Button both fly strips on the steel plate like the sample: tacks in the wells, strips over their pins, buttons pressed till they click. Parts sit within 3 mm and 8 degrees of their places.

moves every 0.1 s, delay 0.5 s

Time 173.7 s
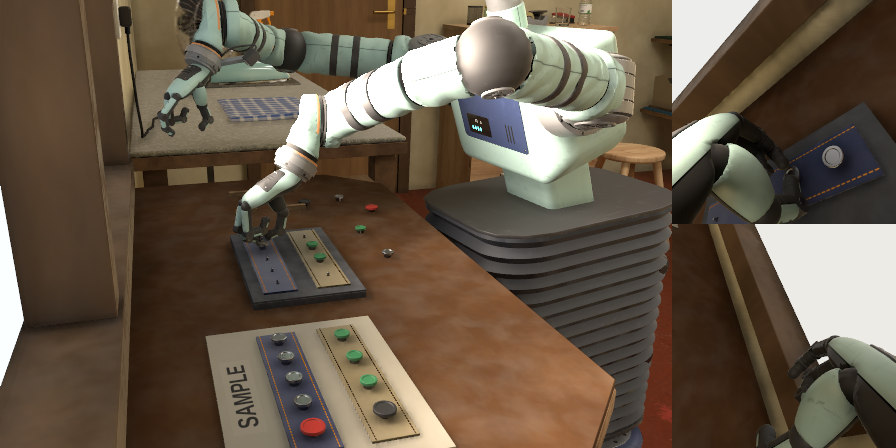C520 R436561532500600500435500424034t512508593i513571594m506536562e474534618 L471592485500600500584500554003t515473590i515451592m505464562e547520455

L501502500500501500500t500499501i500499501m500500501
L501505501
L501508501
L501512500i500498501
L501515499i499498501
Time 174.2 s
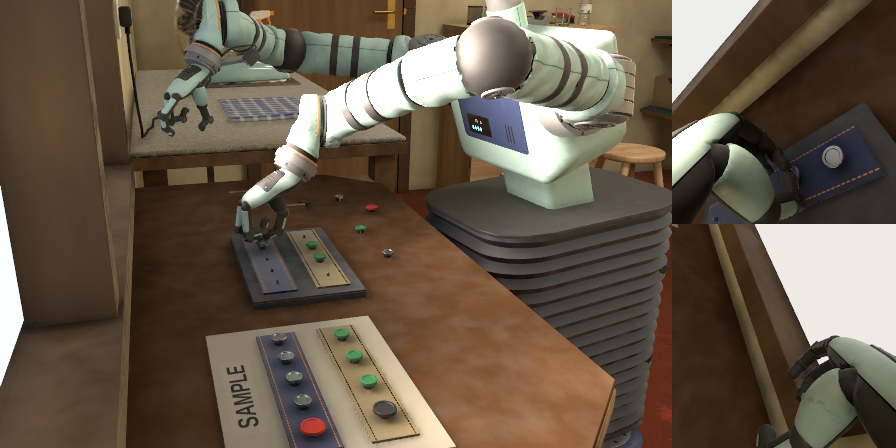C520 R436561532500600500435500424034t512508593i513571594m506536562e474534618 L471592485500600500584500554000t515469589i516455590m505464561e547520454

L501516500t500501501i499499501
Lt501499501i500502501m500500498
L501510499t501498501m500500497
L501501499
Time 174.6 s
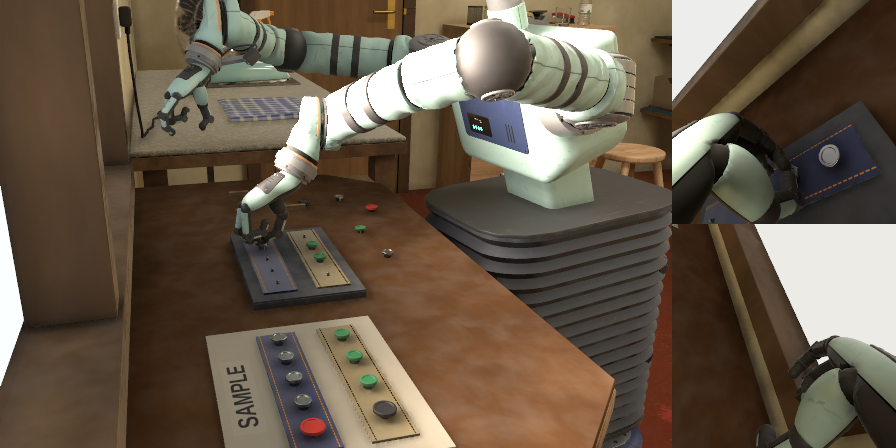C520 R436560532500600500435499424034t512508593i513571594m506536562e474533618 L471593485500600500584500554000t514469590i516454591m505464562e546521455

L501497500m500500497
L502497500m500500497
hold
Lt501499500m500500497
